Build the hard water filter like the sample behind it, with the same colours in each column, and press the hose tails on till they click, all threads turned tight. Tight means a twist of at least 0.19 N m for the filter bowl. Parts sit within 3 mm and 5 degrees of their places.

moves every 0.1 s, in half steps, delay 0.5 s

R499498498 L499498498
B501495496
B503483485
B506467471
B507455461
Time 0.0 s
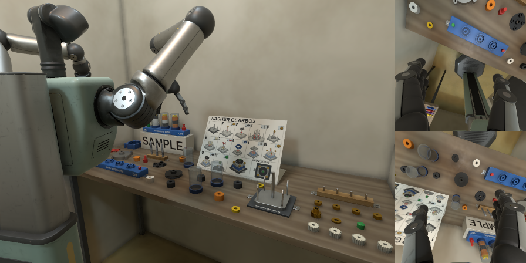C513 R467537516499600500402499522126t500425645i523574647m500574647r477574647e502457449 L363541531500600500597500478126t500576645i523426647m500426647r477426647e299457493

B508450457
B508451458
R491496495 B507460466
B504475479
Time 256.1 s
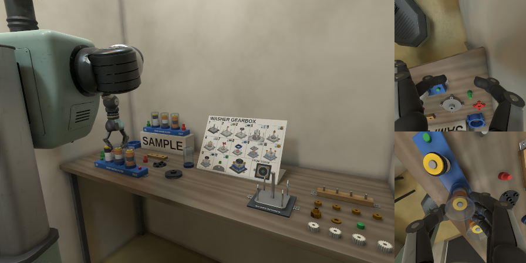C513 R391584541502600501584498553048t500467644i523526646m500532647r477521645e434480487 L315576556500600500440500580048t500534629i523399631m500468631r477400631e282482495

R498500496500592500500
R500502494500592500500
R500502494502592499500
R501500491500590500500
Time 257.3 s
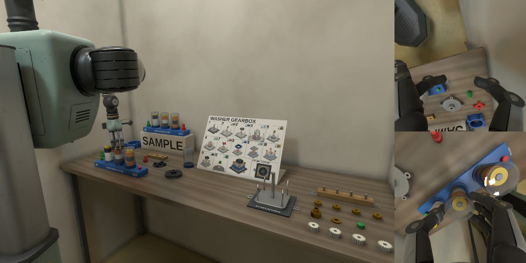C513 R390584542501600499535499406048t500466645i523525646m500531646r477520645e435493488 L314576556500600500440500580048t500534629i523399631m500468631r477400631e282482495

R507502491498594501500
R506502489500594500500
R506502489499592498500
R506502489498590501500
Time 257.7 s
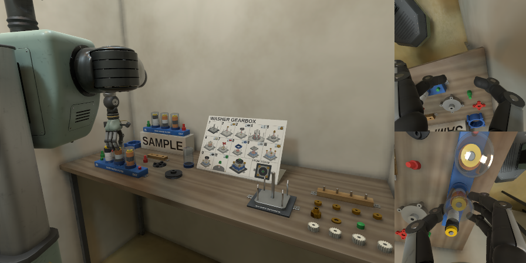C513 R390584542499600499468499405048t500464645i523524646m500530646r477519645e436497488 L314576556500600500440500580048t500534629i523399631m500468631r477400631e282482495

R504502490498592501500
R504502490498592501500
R502502488500592500500
R502502488500592500500
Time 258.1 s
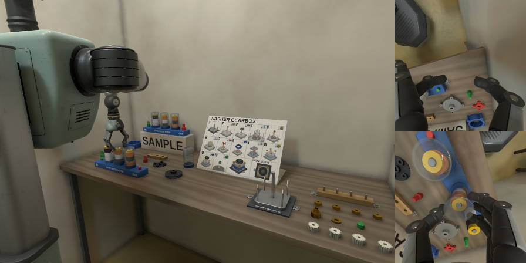C513 R390584543498600500414499448048t500465645i523524646m500530646r477519645e438500488 L314576556500600500440500580048t500534629i523399631m500468631r477400631e282482495

R501502487500592500500t500528492i500488497
R499502487500592500500
R498502486500592500500
R498502486500590500500t500526493i500488497r500494499
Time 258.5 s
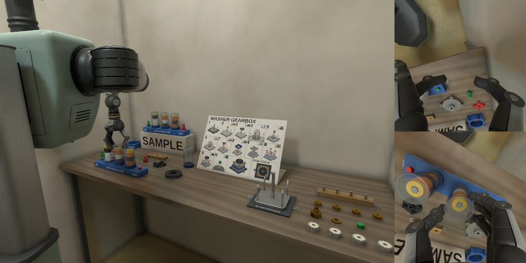C513 R390584543498600500401498515048t500465645i523524646m500531646r477520645e438500488 L315576556500600500440500580048t500534629i523399631m500468631r477400631e282482495

R498502486500592500500
R497500488500592500500t500525493
R497500488500578500500t500524494i500488497m500477494r500494498
R497500488500542500500t500523494
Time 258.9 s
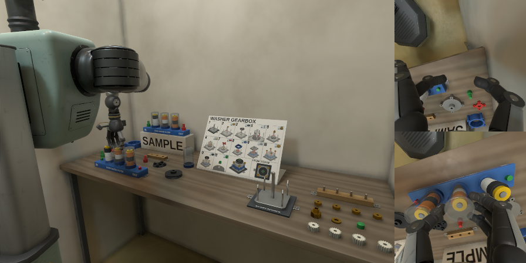C513 R391584543498600502433498574048t500466645i523525646m500531647r477520645e439501488 L315576556500600500440500580048t500534629i523399631m500468631r477400631e282482495

Rt500522494i500488497m500478494
Rt500521494r500494498
Ri500488497
R502496495500500500500t500520495
